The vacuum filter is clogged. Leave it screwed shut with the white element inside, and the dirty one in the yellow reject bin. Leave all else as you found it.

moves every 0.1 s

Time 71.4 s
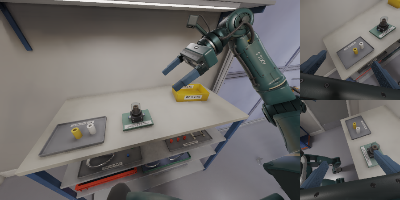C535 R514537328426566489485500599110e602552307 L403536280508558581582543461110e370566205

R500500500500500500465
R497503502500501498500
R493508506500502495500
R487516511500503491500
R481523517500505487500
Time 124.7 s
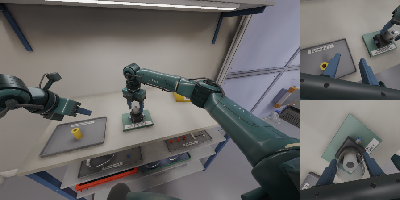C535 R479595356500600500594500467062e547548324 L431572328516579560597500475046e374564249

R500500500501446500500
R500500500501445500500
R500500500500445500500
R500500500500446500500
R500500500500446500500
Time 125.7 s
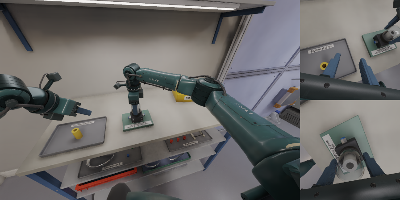C535 R479595356500600500483500599062e547545325 L431573329516579560597500475046e374564249

R500500500500445500500
R500500500500445500500
R500500500500446500500
R500500500501446500500
R500500500501446500500
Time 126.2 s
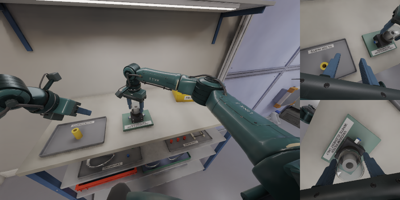C535 R480595356500600500406500535062e547545325 L431573328516579560597500475046e375564249

R500500500500446499500
R500500500500446499500
R500500500500446500500
R500500500500445500500
R500500500500445500500
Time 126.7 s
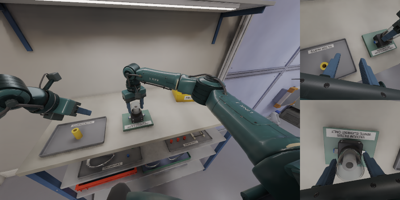C535 R479595356500600500423500437062e547544325 L431572329516579560597500475046e374564249

R500499500500458500500
R501499500500481500500
hold
hold
R499501500500500500480
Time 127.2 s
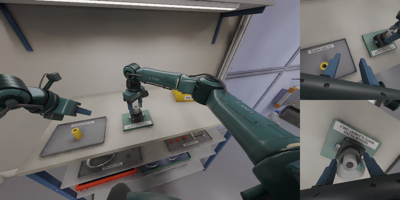C535 R480595356500600500443500418061e547544325 L431573329516579560597500475046e374564249

hold
R500500500
hold
R500500500500513500500
R500500500500535500500
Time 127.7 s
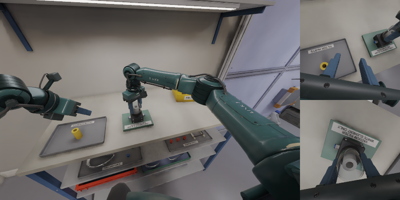C535 R480595356500600500431500428050e547544325 L431573328516579560597500475046e375564249

R500500500500549500500
R500500500500553500500
R500500500500555500500
R500500500500555500500
R500500500500554500500
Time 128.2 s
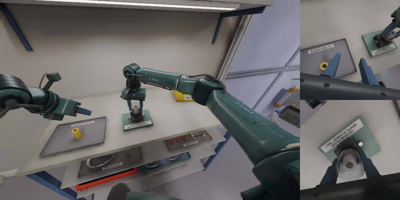C535 R480595356500600500402500521050e547544325 L431573328516579560597500475046e374564249

R500500500500554500500
R500500500500555500500
R500500500500555501500
R500500500500555501500
R499500500500555501500
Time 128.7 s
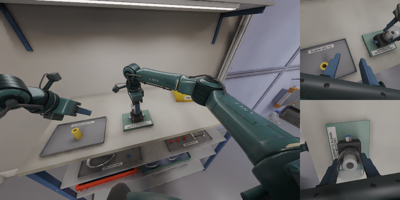C535 R480595356501600500469500595050e547545325 L431573329516579560597500475046e375564249

R499500500500554501500
R499500500500554501500
R499500500500554501500
R499500500500554501500e500505500
R499500500500555501500
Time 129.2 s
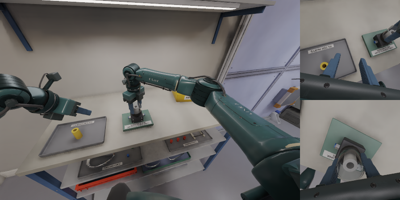C535 R480595356501600500566500575050e547546324 L431572328515579560597500475046e374564249

R499500500500555501500
R499500501500554501500
R499500501500554501500
R500500501501555501500
R500500501501555501500
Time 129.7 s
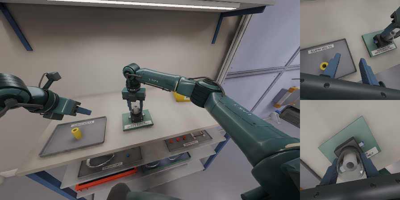C535 R480595356501600500598499480050e547547324 L431572329516579560597500475046e375564249

R500500501500555501500
R500500501500554501500
R500500501501554501500
R500500501501555501500
R500500501501555501500
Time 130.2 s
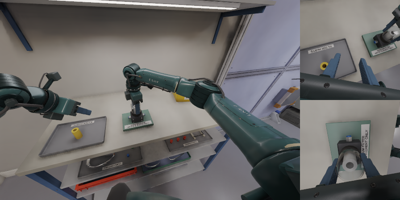C535 R480595356500600499533499405050e547548324 L431572328516579560597500475046e375564249

R500500501501554500500
R500500501501542500500
R500500500501520500500
R500500500501505500500
hold
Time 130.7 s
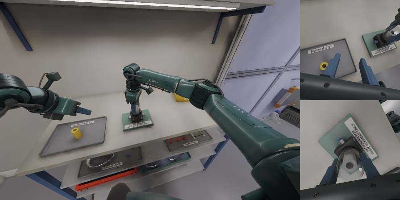C535 R480595356500600500484500401050e546549324 L431572328516579560597500475046e375564249

hold
R500500500501500500514
R500500500501500500511
hold
hold
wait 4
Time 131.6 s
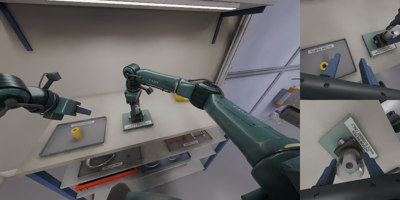C535 R479595356500600500484500401061e547549324 L431572329516579560597500475046e375564249

R500500501500487500500
R500499500500465500500
R500499500500451500500
R500500500500446500500
R500500500500445500500
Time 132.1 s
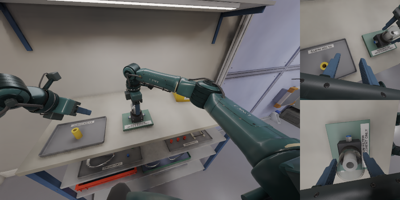C535 R479595356500600500548500413061e547548324 L431572329516579560597500475046e375564249

R500500500500446500500
R500500500500446500500
R500500500501446500500
R500500500501446500500
R500500500500445500500
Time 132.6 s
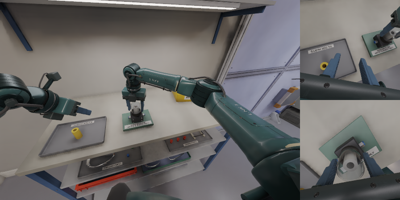C535 R480595356500600500600500497061e547547324 L431572328516579560597500475046e375564249

R500500500500446500500
R500500500501446500500
R500500500501445500500
R500500500500445500500
R500500500500446500500
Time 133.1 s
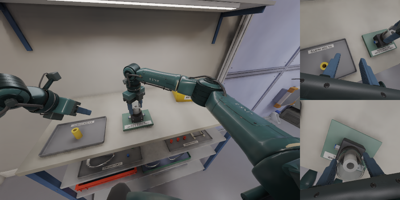C535 R480595356500600500552500585061e547546325 L431572329516579560597500475046e375564249

R500500500500446500500
R500500500500446499500
R500500500501446500500
R500500500500446500500
R501500500500445500500
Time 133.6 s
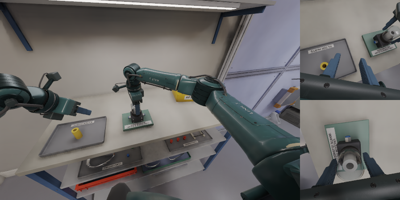C535 R480595356500600500453500588061e547545325 L431572329516579560597500475046e375564249

R500500500500446500500
R500500500500446500500
R499500500501446500500
R500500500501445500500
R500500500500446500500
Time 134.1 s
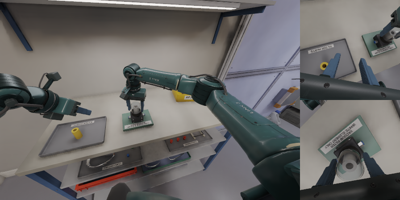C535 R480595356500600500400500504061e548544325 L431572328516579560597500475046e375564249

R500500500500446499500
R500500500500445499500
R500500500500445500500
R500500500500458500500
R500500500500481500500
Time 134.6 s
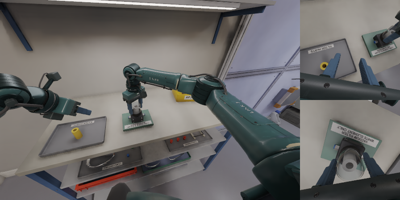C535 R480595356500600500440500420061e547544325 L431572329516579560597500475046e375564249

hold
hold
R500500500500500500480
hold
hold
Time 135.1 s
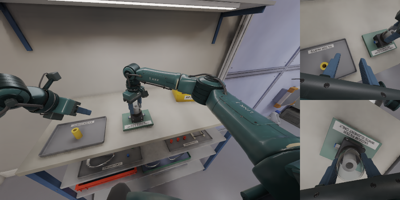C535 R479595356500600500443500418051e547544325 L431572329516579560597500475046e375564249

hold
hold
hold
R500500500500513500500
R500500500500535500500
R500500500500549500500
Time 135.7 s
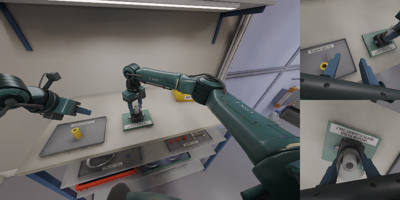C535 R480595356500600500425500434051e547544325 L431572329516579560597500475046e375564249

R500500500500553500500
R500500500500554500500
R500500500500555500500
R500500500500555500500
R500500500500554501500
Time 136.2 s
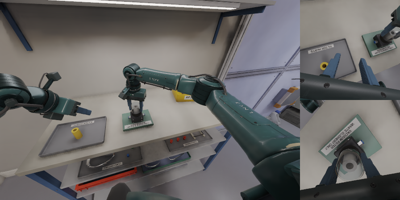C535 R480595356500600500405500531051e547544325 L431572329516579560597500475046e375564249

R500500500500554501500
R500500500500554501500
R499500500500555501500
R499500500500555501500
R499500500500554501500
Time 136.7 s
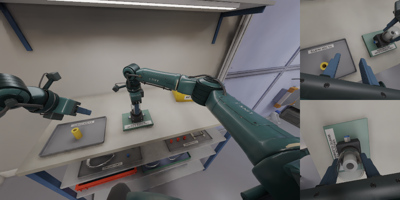C535 R480595356501600500479500598051e547545324 L431572329516579560597500475046e374564249

R499500500500554501500
R499500500500555501500
R499500500500555501500
R499500500500554501500e500506500
R499500500500554501500
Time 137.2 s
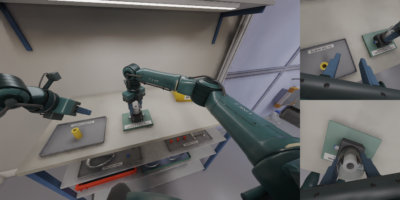C535 R480595356501600500573500568051e547546324 L431572328515579560597500475046e374564249

R499500501500555501500
R499500501500555501500
R500500501501554501500
R500500501501554501500
R500500501500554501500
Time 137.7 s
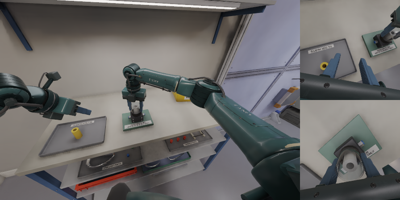C535 R480595356501600499596499471051e547547324 L431572329516579560597500475046e375564249

R500500501501555501500
R500500501501555501500
R500500501500554501500
R500500501500554500500
R500500501501555500500
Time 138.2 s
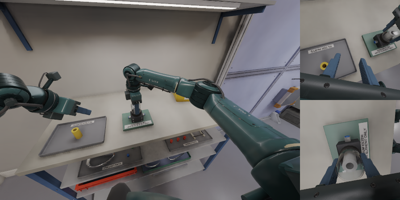C535 R480595356500600499523499403051e546548324 L431572329516579560597500475046e375564249

R500500500501542500500
R500500500500520500500
hold
hold
R500500500501500500514
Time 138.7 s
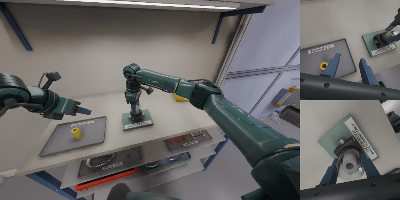C535 R479595356500600500485500401051e546549324 L431572329516579560597500475046e375564249

R500500500501500500511
hold
hold
R500500500500497500500
R500500500500479500500
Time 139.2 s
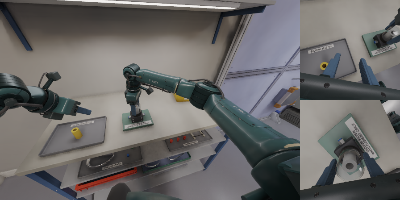C535 R479595356500600500487500401062e547549324 L431572329516579560597500475046e375564249

R500500500500459500500
R500500500500451500500
R500500500500450500500
R500500500500450500500
R500500500500449500500
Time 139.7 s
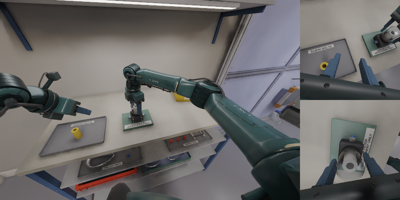C535 R479595356500600500568500427062e547548324 L431572329516579560597500475046e375564249

R500500500501449500500
R500500500501450500500
R500500500500450500500
R500500500500449500500
R500500500501449500500
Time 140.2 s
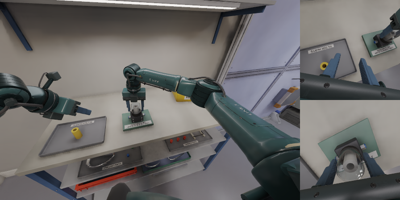C535 R479595356500600500599500515062e547547324 L431572329516579560597500475046e375564249

R500500500501450500500
R500500500500450499500
R500500500500449499500
R500500500500449500500
R501500500500450500500
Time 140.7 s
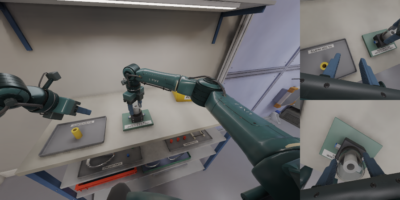C535 R479595356500600500544500590062e547546324 L431572328516579560597500475046e375564249

R500500500500450500500
R500500500500449500500
R500500500500449500500
R500500500500450500500
R500500500500450500500
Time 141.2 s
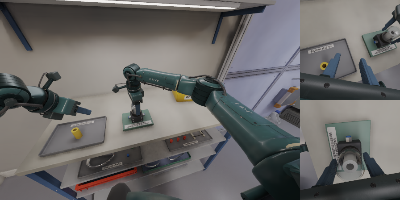C535 R480595356500600500451500587062e547545325 L431572329516579560597500475046e375564249

R500500500500453500500
R500500500500471500500
hold
R500500500500499500500
R500500500500500500480
